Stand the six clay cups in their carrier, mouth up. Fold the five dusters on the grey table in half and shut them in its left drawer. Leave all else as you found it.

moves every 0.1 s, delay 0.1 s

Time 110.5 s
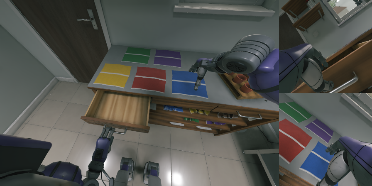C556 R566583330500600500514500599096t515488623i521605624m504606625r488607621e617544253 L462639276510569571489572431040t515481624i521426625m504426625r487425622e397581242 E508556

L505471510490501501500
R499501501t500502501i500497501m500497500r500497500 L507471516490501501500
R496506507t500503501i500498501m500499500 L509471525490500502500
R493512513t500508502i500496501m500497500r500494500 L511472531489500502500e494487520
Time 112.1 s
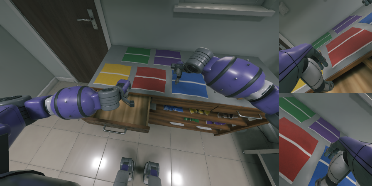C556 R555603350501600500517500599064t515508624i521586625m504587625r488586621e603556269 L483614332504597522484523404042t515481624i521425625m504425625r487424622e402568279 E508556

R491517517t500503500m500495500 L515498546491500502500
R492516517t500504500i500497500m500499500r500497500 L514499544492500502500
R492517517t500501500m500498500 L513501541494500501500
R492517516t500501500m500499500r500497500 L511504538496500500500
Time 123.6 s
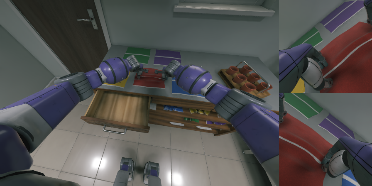C556 R544630371500600502518498598000t515545621i519557625m504555624r488552622e578566283 L500630380500600502476502403036t515475624i521423625m504423625r487423622e443566302 E508556

Lt499511501
Lt500511501m499501500
Lt500511500
Lt500503500r500504500
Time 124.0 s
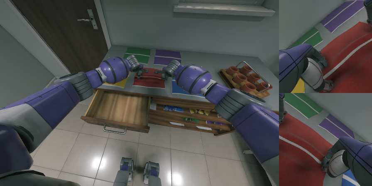C556 R544630371500600501518498598000t515545621i519557625m504555624r488552622e578566283 L500630380500600502476502403041t515480624i521423625m504424625r487423622e443566303 E508556

Lt501493499i500504499m500502499r500506500
Lt501483498i500509499m501505499
Lt502473493i500514497m501508498
Lt503470491i500514497m500508498r500502500
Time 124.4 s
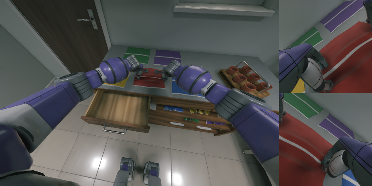C556 R544630371500600502518498598000t515545621i519557625m504555624r488552622e578566283 L500630379500600501476501403032t515475623i521430625m504427625r487429622e443566303 E508556

Lt502480494i499511498m500508499r500504500
Lt500497500i500504500m500506500r500505500
Lt499506504i500500501r500506500
Lt499508504i500499501m500504500r500506500
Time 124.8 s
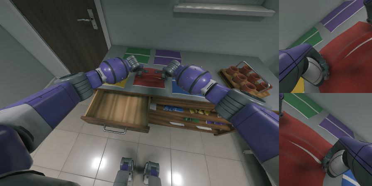C556 R544630371500600501518498598000t515545621i519557625m504555624r488552622e578566283 L500630380500600502476502403002t517453618i521440623m504433624r487433622e443566302 E508556

hold
Lt500501501i500501500m500504500r500503500
Li500501500
Lt500501501i500500501
Lt500503501i500498501m500503500r500501500
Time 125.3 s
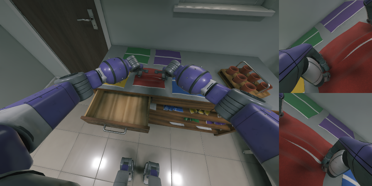C556 R544630371500600501518499598000t515545621i519557625m504555624r488552622e578566283 L500630380500600502476502403007t516459622i521440624m504434625r487439622e443566302 E508556

Lt499505501
Lt499504501r500502500
Lt500504501i500498500
Lt500502501
Lt501494498i500503499m500505499
Lt502484495i500509498m500507499
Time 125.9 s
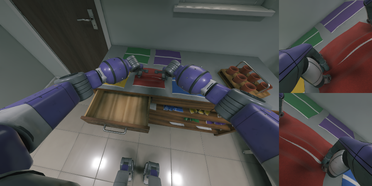C556 R544630371500600501518498598000t515545621i519557625m504555624r488552622e578566283 L500630380500600502476502403013t515465623i521438624m504434625r487441622e442566302 E508556

Lt503477490i500513496m500510497
Lt502481491
Lt502482491i499512495m501509497r500501500
Lt502482491i499513495m501509497
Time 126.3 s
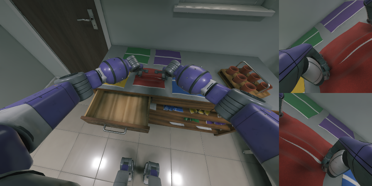C556 R544630371500600502518498598000t515545621i519557625m504555624r488552622e578566283 L500630380500600502476502403000t517455620i521442624m504438624r487441622e442566302 E508556

Lr500502500
Lt502482491i499515494
Lt502481491m500509497
Lr500501500
Li500516494
Lm501509497r500501500
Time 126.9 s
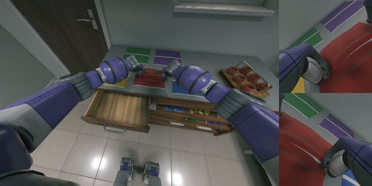C556 R544630371500600502518498598000t515545621i519557625m504555624r488552622e578566283 L500630380500600502476502403000t516454620i520441625m504440625r487444622e442566302 E508556

Lt503481490r500501500
R500500500 L500501499i500517493m501510496r500501500
R500498500 L500498499t502480490
R500494500 L500494500t502480490r500501500
R500489500 L500490500e496493503
R500485500 L500486500i498518493
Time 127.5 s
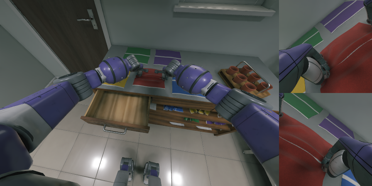C556 R544629371500600501518499598000t515545621i519557625m504555624r488552622e578565283 L500629379500600501476501403000t517454621i522441625m504442624r487445622e442566302 E508556

R501484500 L500484500t502479489
R501483501 L500482500r500501500
R500483501 L500482500m500508497
R499488500 L500489500
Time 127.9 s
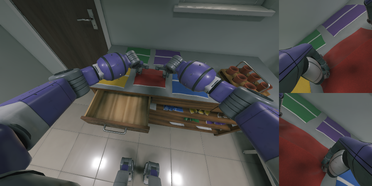C556 R545622371500600501518499598000t515545621i519557625m504555624r488552622e581563283 L500622379500600502476502403000t517454621i520441625m505442624r487446622e440563304 E508556

hold
L500500500i500519492m500508496
hold
hold
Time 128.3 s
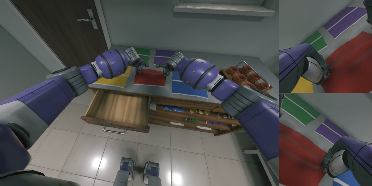C556 R544619371500600501518499598000t515545621i519557625m504555624r488552622e581562283 L500619379500600501476501403000t517454621i521441625m504443624r487447622e439562304 E508556

Lm501506498
Lt502485492r500501500
Li497516493
hold
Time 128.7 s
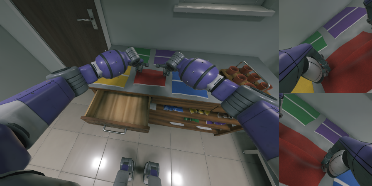C556 R544619371500600501518499598000t515545621i519557625m504555624r488552622e581562283 L500619379500600501476501403000t517448619i523444625m504447623r487447622e439562304 E508556

Li498517493m500505498
hold
Lt502484491r500501500
Li499518492
Lm501505497
R500498500 L500497500
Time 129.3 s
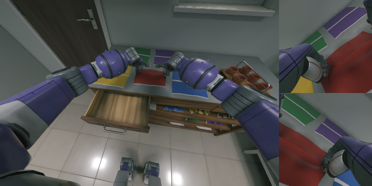C556 R544619371500600501518499598000t515545621i519557625m504555624r488552622e581562283 L500619379500600501476501403000t516447619i522443625m504447624r487448622e439562304 E508556

R500491500 L500491500
R500483500 L499484500
R500478500 L500479500
R500476500 L500476500
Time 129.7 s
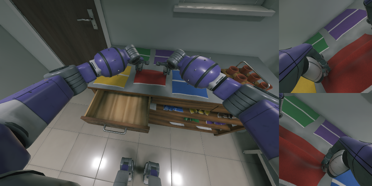C556 R544615371500600501518499598000t515545621i519557625m504555624r488552622e582561283 L500615379500600502476502403000t517447619i522443625m504447624r487448622e438561305 E508556

R500477500e506488503 L500476500
R500478500e505488503 L499478500
R500479500 L500479500
R500482500 L500482500
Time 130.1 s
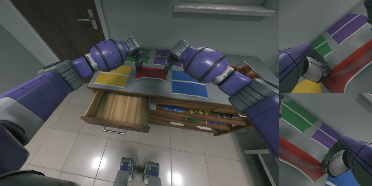C556 R544605371500600501518499598000t515545621i519557625m504555624r488552622e584557284 L500605379500600502476502403000t517447619i522443625m504447624r487448622e436557306 E508556

R501486500 L500486500
R500490500 L500490500
R500495500 L500495500e499494502
hold
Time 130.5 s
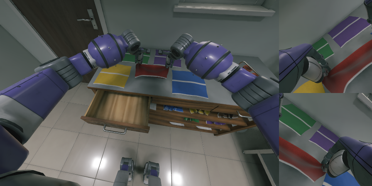C556 R544600371500600501518499598000t515545621i519557625m504555624r488552622e585554285 L500600379500600501476501403000t517447619i522443625m504447624r487448622e436555307 E508556

hold
R500500500
hold
hold
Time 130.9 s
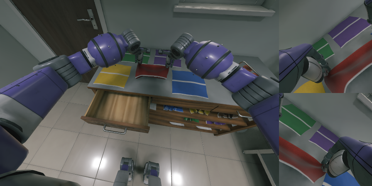C556 R545599371500600501518499598000t515545621i519557625m504555624r488552622e585554285 L500600380500600501476501403000t517447619i522443625m504447624r487448622e435553307 E508556

hold
hold
hold
hold
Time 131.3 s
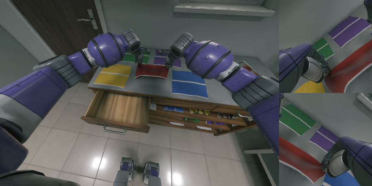C556 R544599371500600501518499598000t515545621i519557625m504555624r488552622e585554285 L500600380500600501476501403000t517447619i522443625m504447624r487448622e435553307 E508556

hold
hold
hold
hold
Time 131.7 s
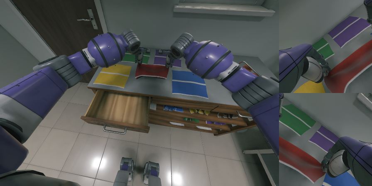C556 R544599371500600501518499598000t515545621i519557625m504555624r488552622e585554285 L500600379500600501476501403000t517447619i522443625m504447624r487448622e435553307 E508556

hold
hold
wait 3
R495498485 L495498485
R489496469 L489495469
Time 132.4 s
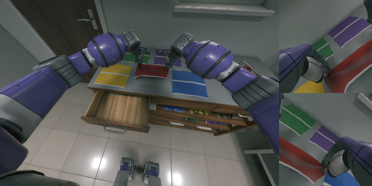C556 R544599371500600501518499598000t515545621i519557625m504555624r488552622e585554285 L500600379500600501476501403000t517447619i522443625m504447624r487448622e435553307 E508556

R485495461 L485495461
R484495462e512503490 L485495463
R484497465e509502493 L484497466
R483499466e505503494 L483499467
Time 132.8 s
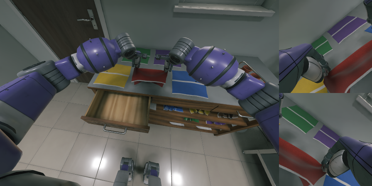C556 R539597358500600502518498598000t515545622i519557625m504555624r488552622e590556281 L495598366500600502476502403000t517447619i522443625m504447624r487448622e424555303 E508556

R481500467 L481499467
R481499469 L481499469
R479501469 L479501470
R477501470 L478501471e472495483
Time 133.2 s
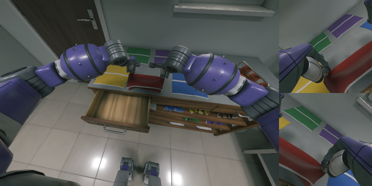C556 R532597344500600502518498598000t515545622i519557625m504555624r488552622e592558279 L488597352500600502476502403000t517447619i522443625m504447624r487448622e412556296 E508556

R474502472 L475502472
R472503473e485508506 L472503473
R471504474e482507507 L471504475
R470505475 L470505476
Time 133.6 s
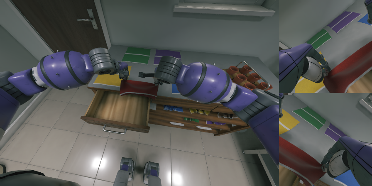C556 R521598331500600502518498598000t515545621i519557625m504555624r488552622e587562280 L477598340500600502476502403000t517447619i522443625m504447624r487448622e400554288 E508556

R470506476 L471507478
R471506478 L472506479
R474507479 L474507480
R477508480 L477507482
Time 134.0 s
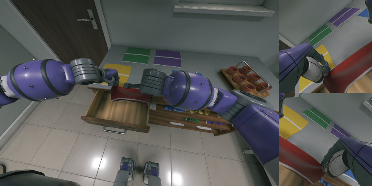C556 R509600321500600502518498598000t515545621i519557625m504555624r488552622e578567282 L465600331500600502476502403000t517447619i522443625m504447624r487448622e389549276 E508556

R479509481 L479509483
R480511482e482508502 L481511484
R481513483 L482514484
R482516484 L482516485
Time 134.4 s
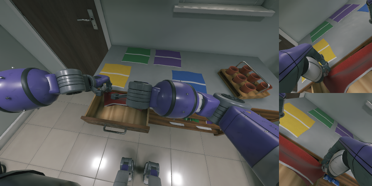C556 R500604313500600501518499598000t515545621i519557625m504555624r488552622e569571283 L456604323500600502476502403000t517447619i522443625m504447624r487448622e382544266 E508556

R483518485 L484517487
R486518486 L486518488
R489519488 L489519489
R492518490 L493519491
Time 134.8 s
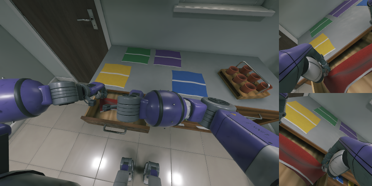C556 R493611307500600501518499598000t515545621i519557625m504555624r488552622e563576281 L449611317500600502476502403000t517447619i522443625m504447624r487448622e379540260 E508556

R496518491 L496518493
R498517492 L498518494
R499518493e501505495 L499517494
R499517494e501504496 L500517495
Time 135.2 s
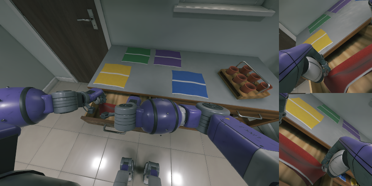C556 R490618303500600501518499598000t515545621i519557625m504555624r488552622e561579278 L447619314500600501476501403000t517447619i522443625m504447624r487448622e378541258 E508556

R500517494e501505495 L499517496
R500517495e501506494 L500517497
R500517497e501505494 L500517497
R499516498e500504495 L500516498
